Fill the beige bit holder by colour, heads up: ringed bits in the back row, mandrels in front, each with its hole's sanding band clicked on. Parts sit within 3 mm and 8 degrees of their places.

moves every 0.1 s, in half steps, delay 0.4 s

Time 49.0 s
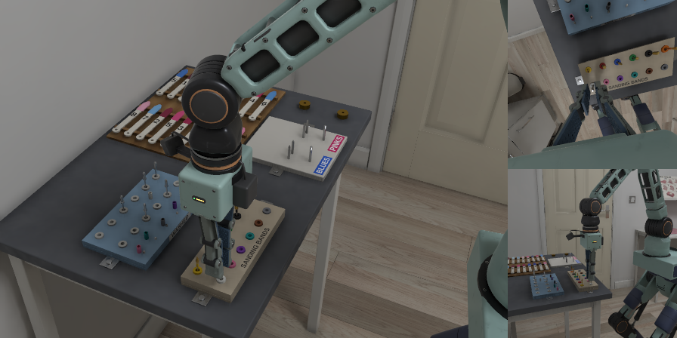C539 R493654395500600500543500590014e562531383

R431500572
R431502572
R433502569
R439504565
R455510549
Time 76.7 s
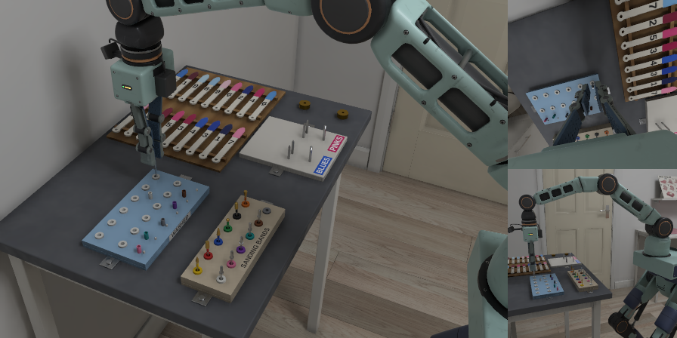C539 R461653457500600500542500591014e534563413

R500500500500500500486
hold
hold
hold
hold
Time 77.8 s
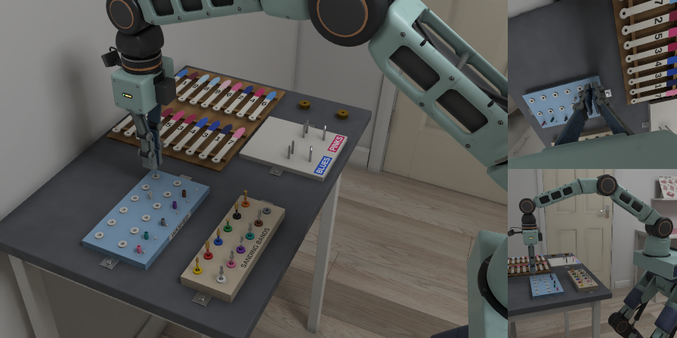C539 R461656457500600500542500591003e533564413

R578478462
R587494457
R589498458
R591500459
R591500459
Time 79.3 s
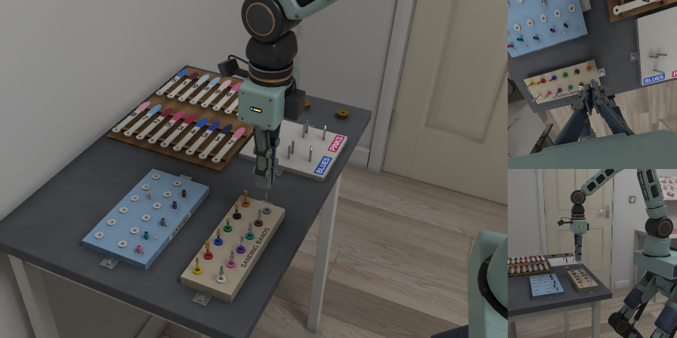C539 R511648433500600500543500590003e571529393

R500504500
R500510500
R500516500
R500520500
R500520500
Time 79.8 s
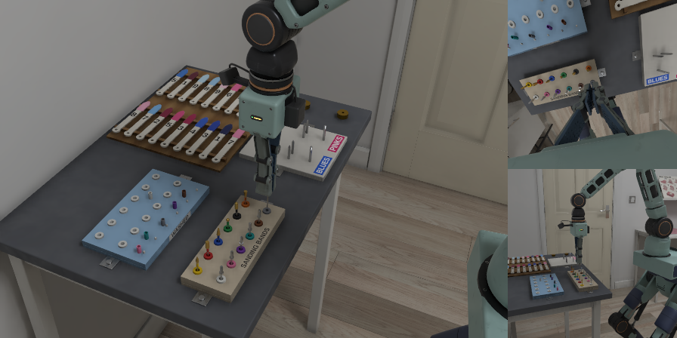C539 R511650433500600499543500590003e570529394

R500518500
R500510500
hold
hold
R500500500500500500510
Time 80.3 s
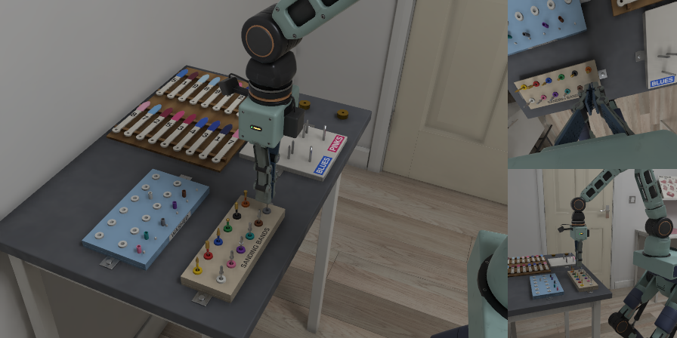C539 R511655433500600499543500590003e568530395

R500500500500500500508
hold
hold
hold
hold
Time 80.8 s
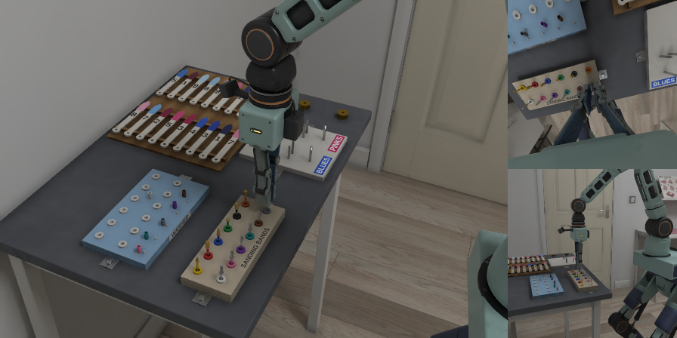C539 R511656433500600499543500590013e567531395

R497482501
R490464502
R459466506
R424480512
R406492517
R406498517
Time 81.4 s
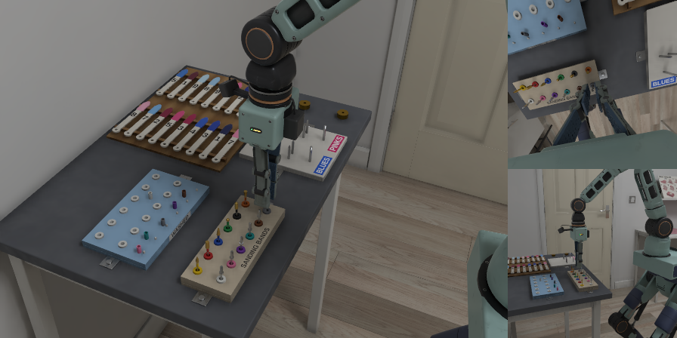C539 R511655433500600499543500590014e568530395

R409500516
R406500517
R405502518
R409504516
R414516514
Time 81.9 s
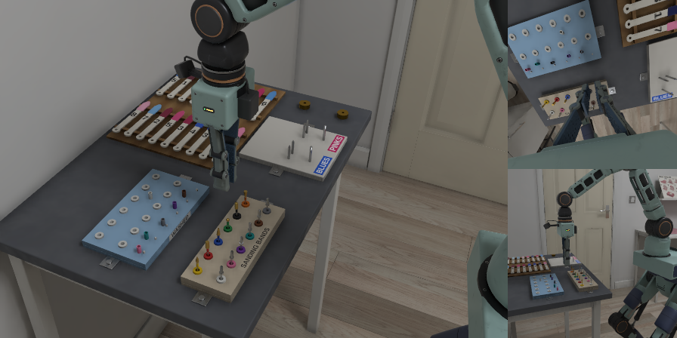C539 R492649437501600499543500590014e557536398

R428530512
R455536508
R482530504
R495516502
hold
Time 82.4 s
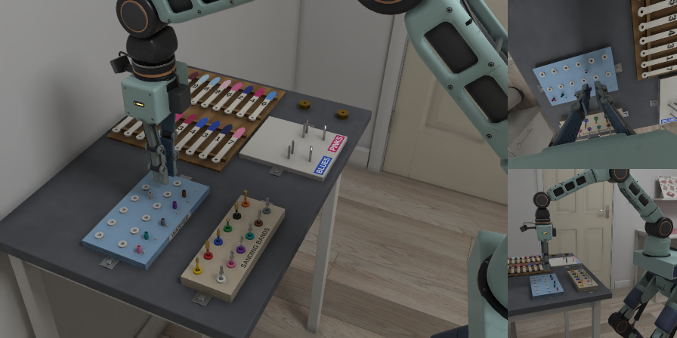C539 R467650441501600499543500591014e540551404

hold
hold
hold
R500512500
R502522501
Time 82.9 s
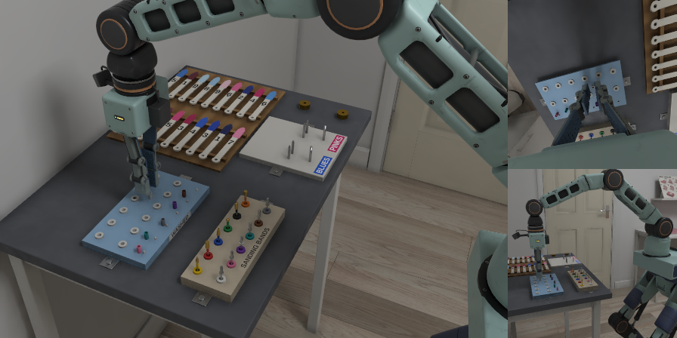C539 R461657442501600499543500591014e534558406

R502520501
R500510500
hold
hold
R500500500500500500486
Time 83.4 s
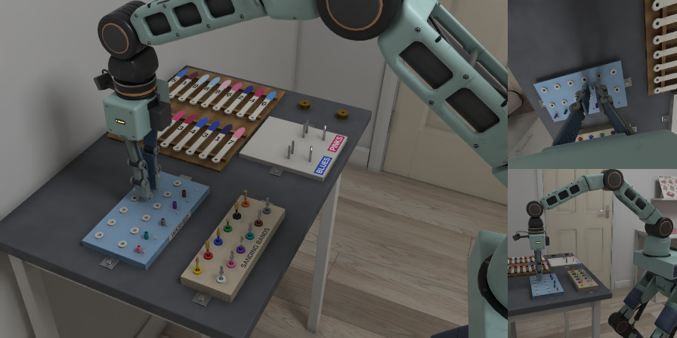C539 R461659442500600500542500591014e534558406

hold
hold
hold
hold
hold
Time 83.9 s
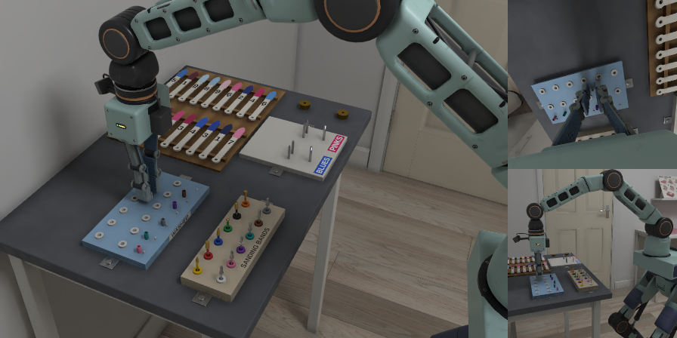C539 R461660442500600500543500591012e534559406

R501480498
R506458492
R523448469
R539454442
R550472425
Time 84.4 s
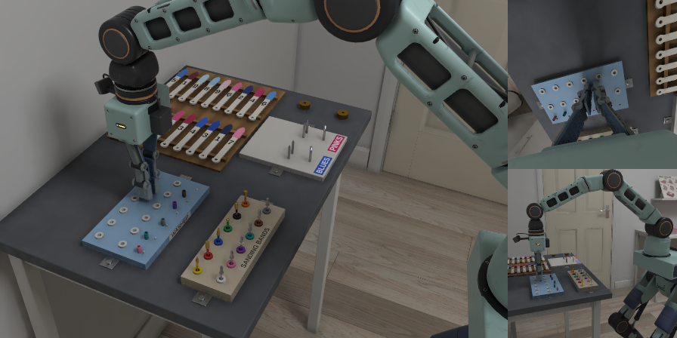C539 R461660442500600500543500591006e534559406

R556492418
R557500417
R557500417
R557500417
R557500417
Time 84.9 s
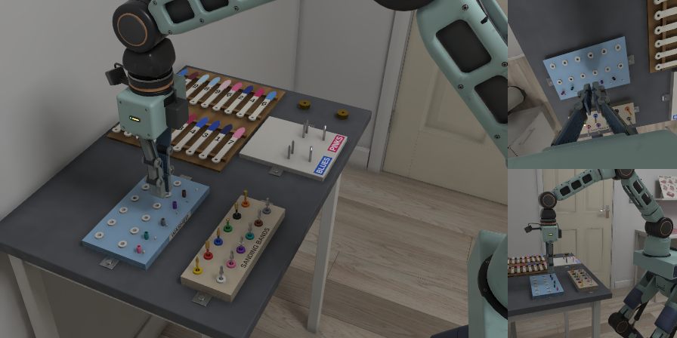C539 R470650429500600500543500590006e543546398

R555500420
R553500424
R541500442
R525502465
R511502483
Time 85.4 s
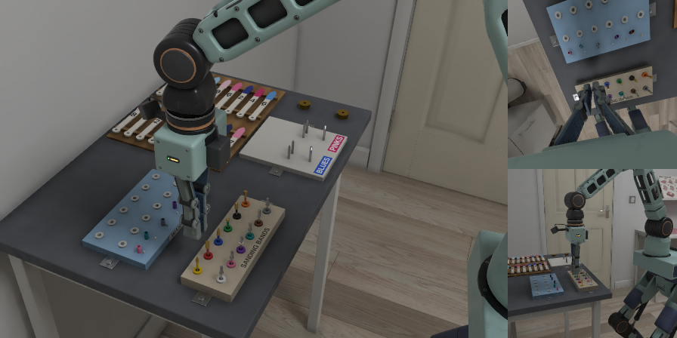C539 R486650406500600500543500590006e556534387

hold
hold
hold
R500506500
R500510500
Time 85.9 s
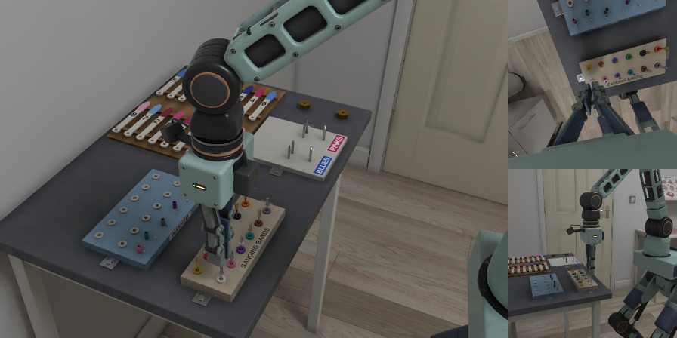C539 R494650395500600500543500590006e564530382

R499512502
R499512502
R500508500
hold
hold
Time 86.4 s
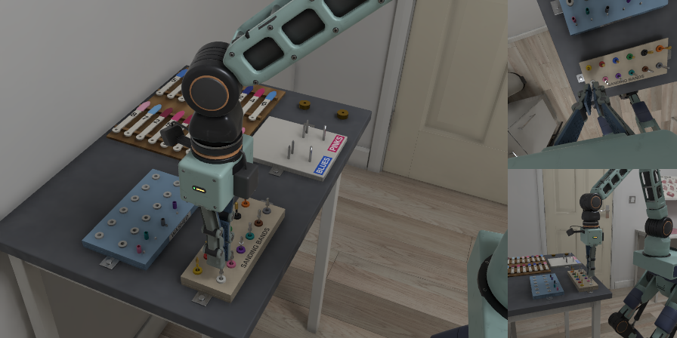C539 R494652395500600500543500590006e563530382

hold
R500506500
R499512502
R499512502
R500508500
hold
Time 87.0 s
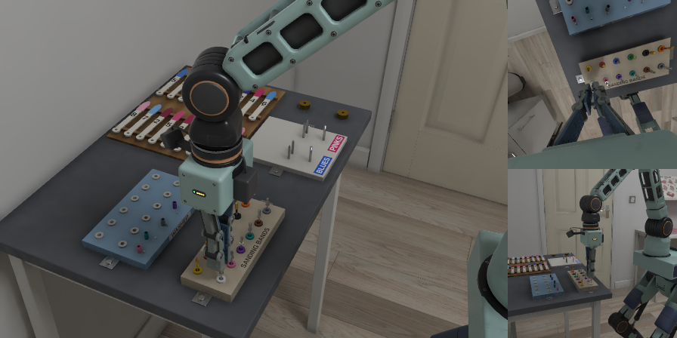C539 R494653395500600500543500590006e563531383

hold
R500506500
R500510500
R500512500
hold
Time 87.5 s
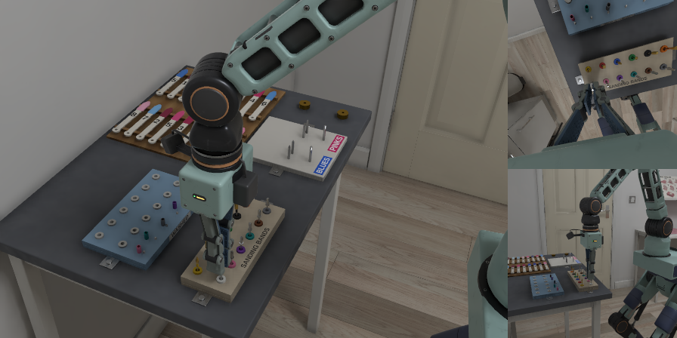C539 R493655395500600500543500590006e561531383

hold
R500500500
R500492500
R500490500
hold
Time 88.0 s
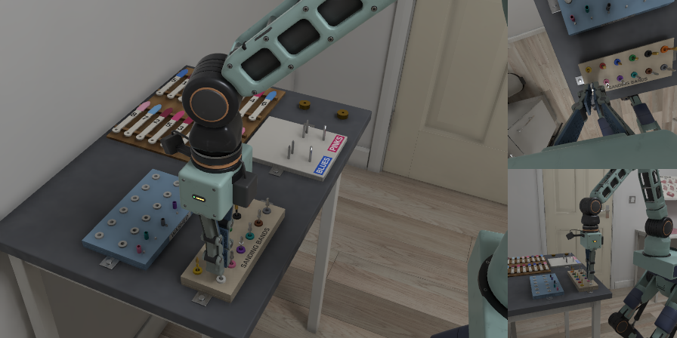C539 R493655395500600500543500590006e561532383

hold
hold
R500504500
R500510500
hold
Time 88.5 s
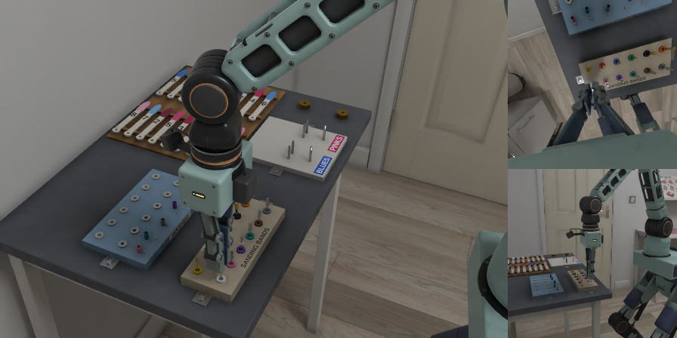C539 R493654395500600500543500590006e562531383

R500502500500500500510
R500500500500500500508
hold
hold
hold
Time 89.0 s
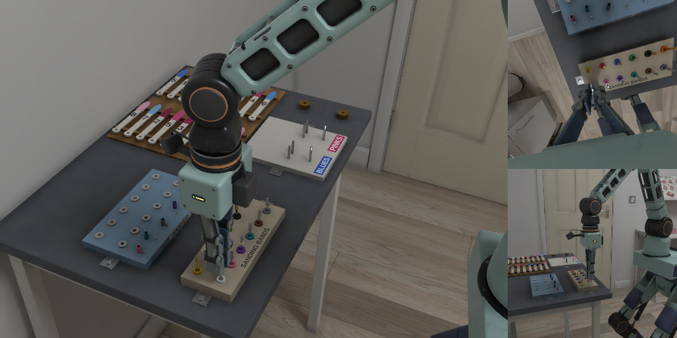C539 R493655395500600500543500590006e561532383

hold
hold
hold
R494482503
R481466510
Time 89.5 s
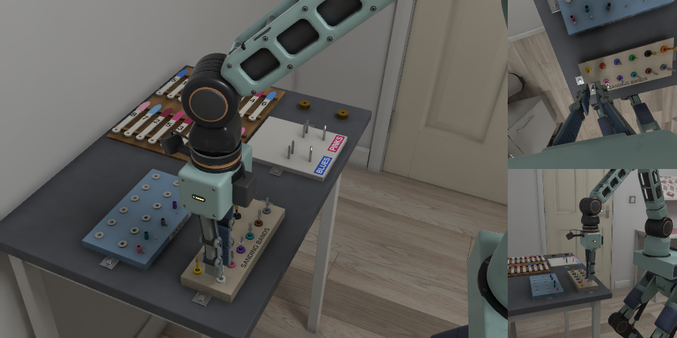C539 R493655395500600500543500590014e561532383

R450470523
R418486536
R404498542500500500500
R407504544
R414514541
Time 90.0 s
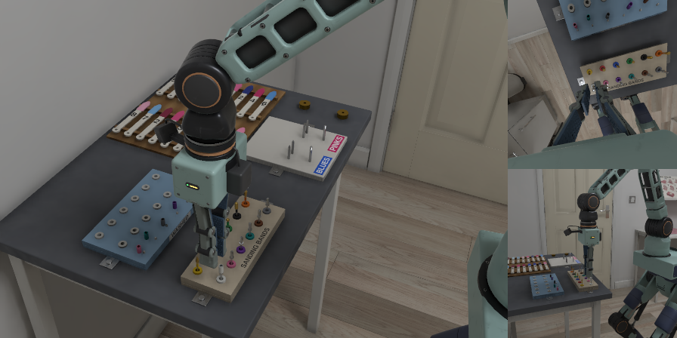C539 R490650397500600500543500590014e562531383

R423528536
R450534522
R479534510
R495520502
hold
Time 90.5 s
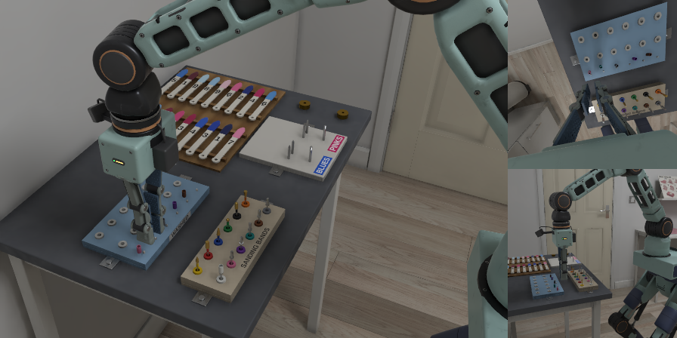C539 R465651408501600499543500590014e544543389

hold
hold
hold
hold
R500512500
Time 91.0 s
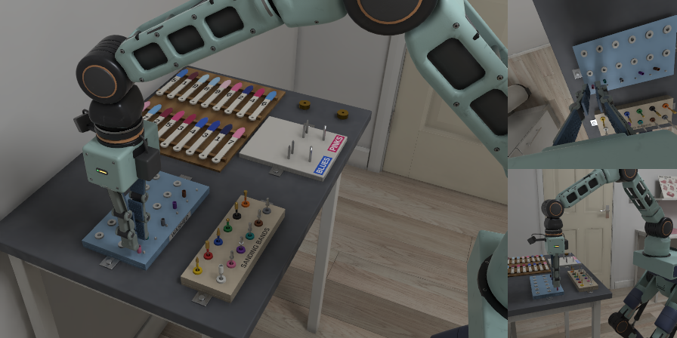C539 R460657410500600500543500590014e537550391

R500522500
R500522500
R500512500
hold
hold
R500500500500500500486
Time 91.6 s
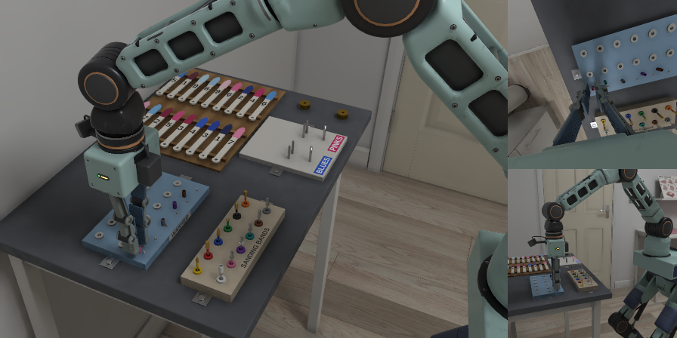C539 R460660410500600500543500590014e536550391

hold
hold
hold
hold
hold
hold
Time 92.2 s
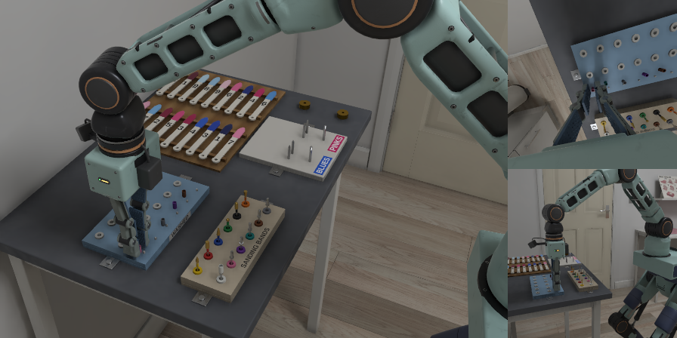C539 R461661410500600500543500590009e536551391

hold
R503476499
R511454497
R542448493
R573458486
R595474482
R603492479
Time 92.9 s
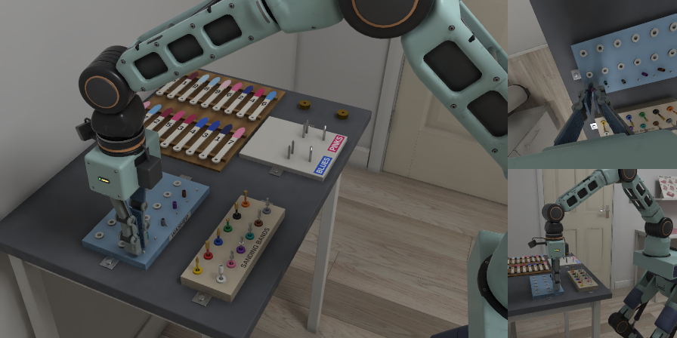C539 R461659410500600500543500590006e537550391

R600500480
R593500481
R573502486
R548502491
R520502497
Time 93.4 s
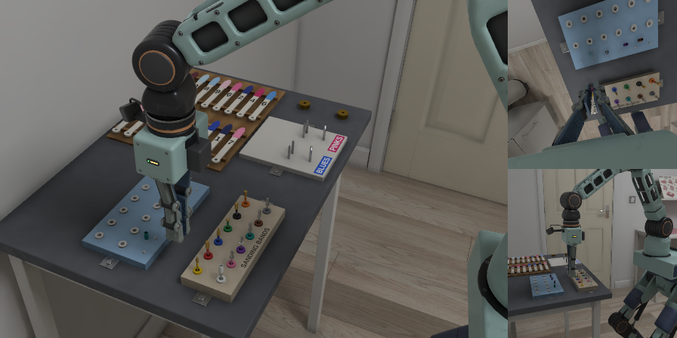C539 R481650406499600500543501590006e554536387

R505500498
R500500500
hold
hold
R500506500
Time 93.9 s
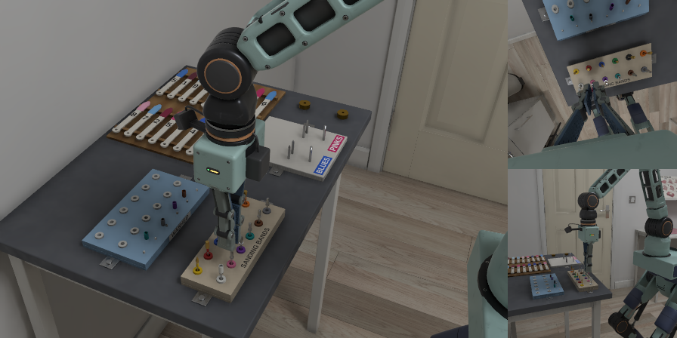C539 R497650403500600500543500590006e566529384

R500510500
R500512500
R500510500
R500506500
hold
hold
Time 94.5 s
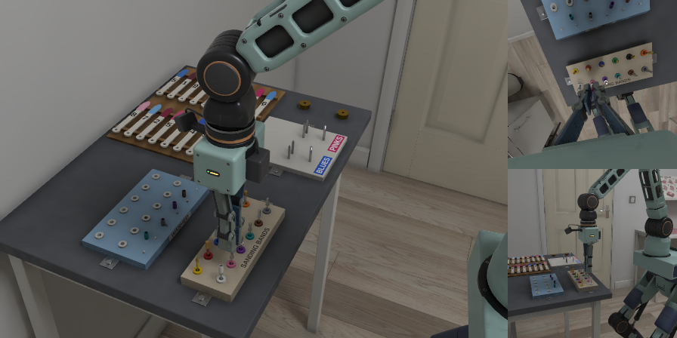C539 R497651403500600500543500590006e566530385

hold
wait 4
R500506500
R500514500
R500512500
R500508500
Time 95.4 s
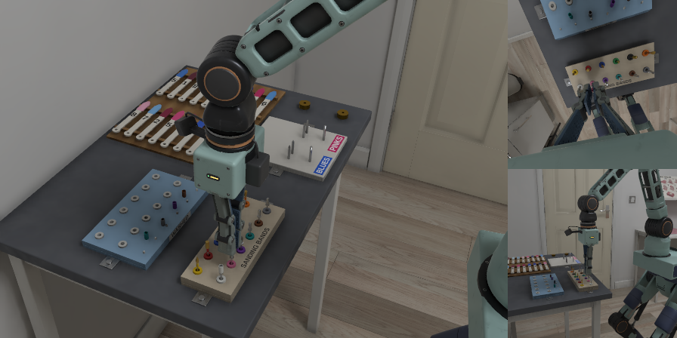C539 R497653403500600500543500590006e565530385

hold
hold
hold
R500504500
R500508500
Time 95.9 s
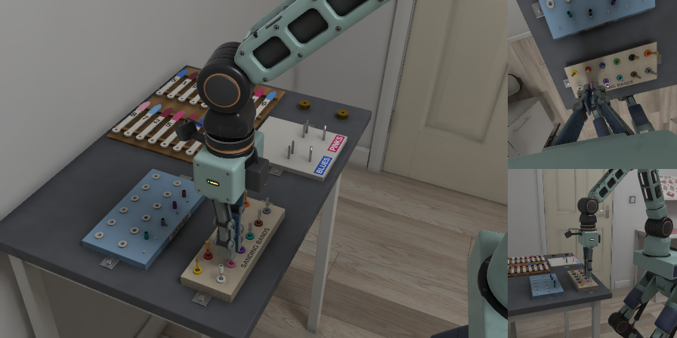C539 R497655403500600500543500590006e563531385

R500510500
R501512498
R503510499
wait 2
R503500499
R503490499
hold
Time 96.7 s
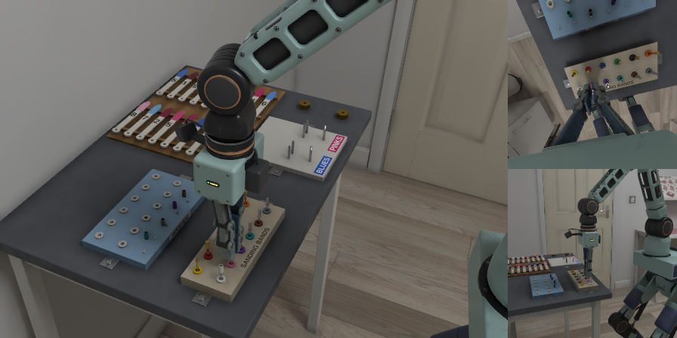C539 R497655403500600500543500590006e563531385

R500492500
hold
R500498500
hold
R500504500
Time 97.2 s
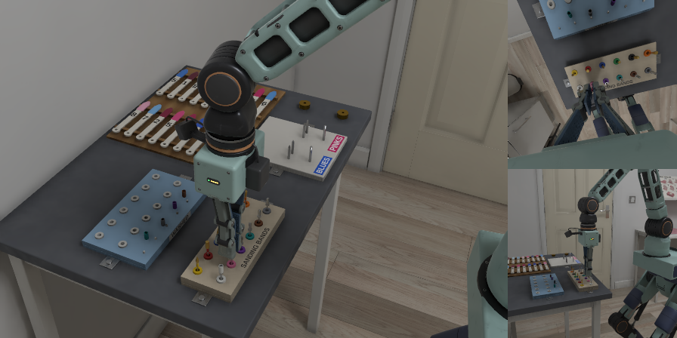C539 R497654403500600500543500590006e564530385

R500508500
R500508500
R500504500500500500510
R500502500500500500508
hold
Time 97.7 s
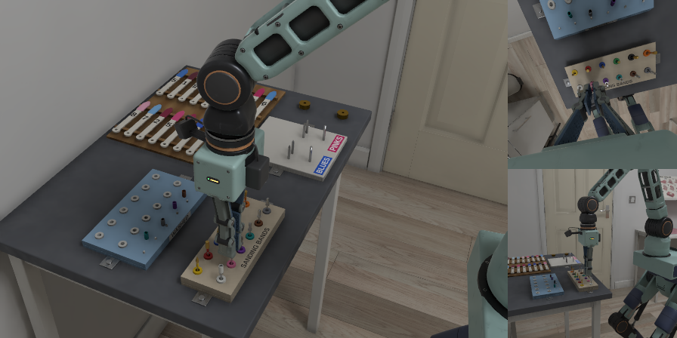C539 R497654403500600500543500590006e564530385

hold
R500500500
hold
hold
R498482504
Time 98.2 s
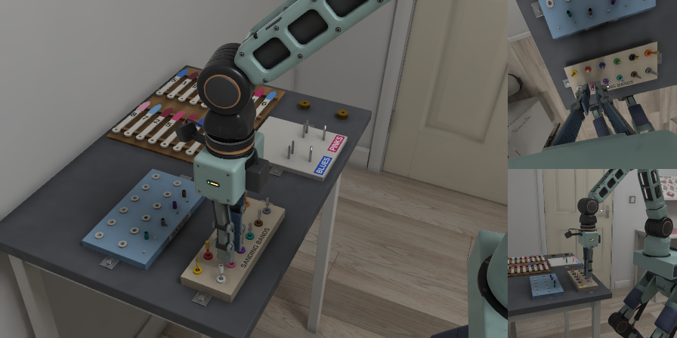C539 R497655403500600500543500590014e563531385

R492466512
R472468537
R453482564
R444494577
R443500576
R442502578
R442504578
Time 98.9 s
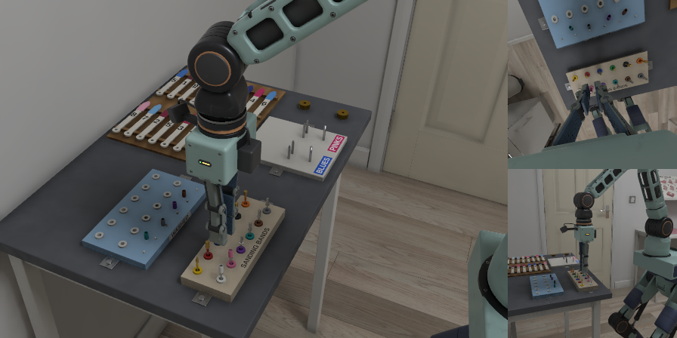C539 R493650408500600500543500590014e564531386

R447516572
R456530558
R473534535
R488530514
R496516503
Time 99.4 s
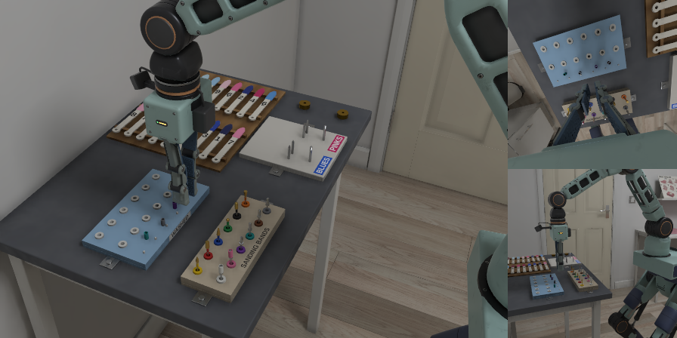C539 R477650430501600499543501590014e550540396

R500506500
hold
hold
R500512500
R500522500
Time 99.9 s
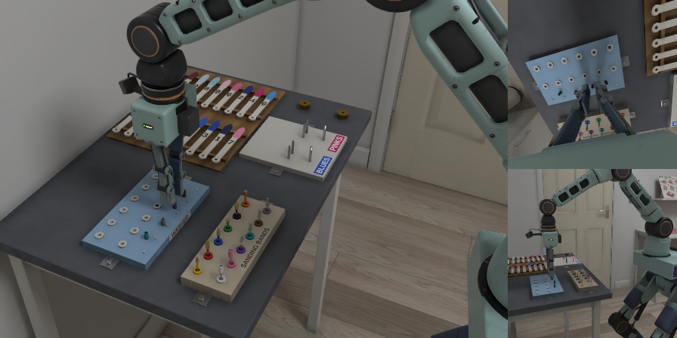C539 R472657436500600499543500590014e542548401

R500522500
R500510500
R500504500
hold
R500500500500500500486
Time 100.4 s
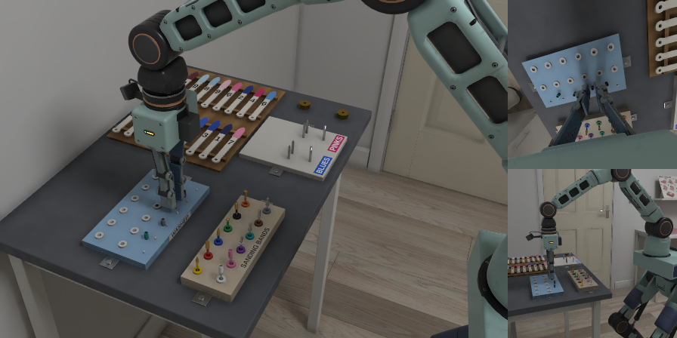C539 R472660436500600500543500590014e541549402

hold
hold
hold
hold
hold
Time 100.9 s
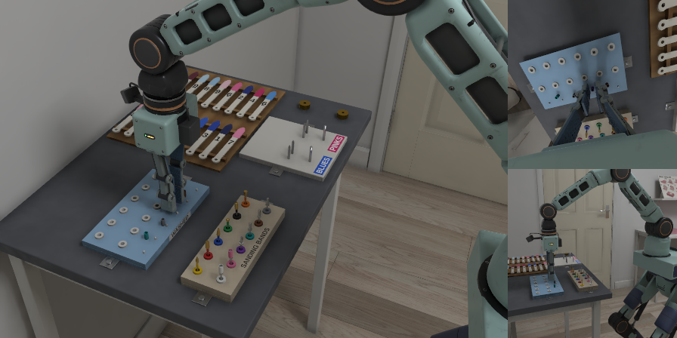C539 R472661436500600500543500590013e541549402

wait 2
R503476499
R509452491
R534448470
R560460445
R575476433
